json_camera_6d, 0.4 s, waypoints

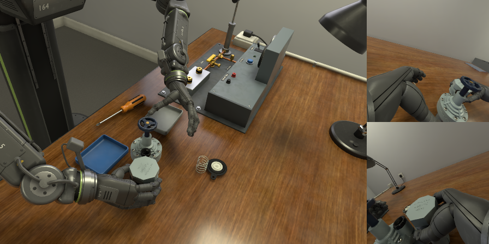R -85 117 586, 45 -16 88, 82 45 -34, 54, tips 13 7 104, 18 74 105, 3 74 105, -10 69 102, -23 86 87. L -35 0 673, -50 82 -28, -86 -42 30, 81, tips 12 18 99, 18 -97 100, 3 -98 101, -11 -98 97, -23 -93 82. Camera 566, 12 -73 -67
{"right": {"position": [-0.085, 0.117, 0.586], "rotation": [0.341, -0.877, -0.338, 0.823, 0.452, -0.343], "gripper": 0.054, "thumb": [0.013, 0.007, 0.104], "index": [0.018, 0.074, 0.105], "middle": [0.003, 0.074, 0.105], "ring": [-0.010, 0.069, 0.102], "little": [-0.023, 0.086, 0.087]}, "left": {"position": [-0.035, 0.000, 0.673], "rotation": [-0.134, -0.388, -0.912, -0.858, -0.416, 0.302], "gripper": 0.081, "thumb": [0.012, 0.018, 0.099], "index": [0.018, -0.097, 0.100], "middle": [0.003, -0.098, 0.101], "ring": [-0.011, -0.098, 0.097], "little": [-0.023, -0.093, 0.082]}}

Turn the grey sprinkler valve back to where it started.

{"right": {"position": [-0.085, 0.117, 0.586], "rotation": [0.338, -0.879, -0.336, 0.821, 0.450, -0.352], "gripper": 0.038, "thumb": [0.016, 0.046, 0.094], "index": [0.017, 0.051, 0.102], "middle": [0.003, 0.063, 0.103], "ring": [-0.010, 0.068, 0.102], "little": [-0.023, 0.085, 0.088]}, "left": {"position": [-0.034, 0.000, 0.673], "rotation": [-0.134, -0.388, -0.912, -0.858, -0.415, 0.303], "gripper": 0.081, "thumb": [0.012, 0.018, 0.099], "index": [0.017, -0.097, 0.099], "middle": [0.003, -0.097, 0.102], "ring": [-0.011, -0.098, 0.098], "little": [-0.023, -0.096, 0.080]}}
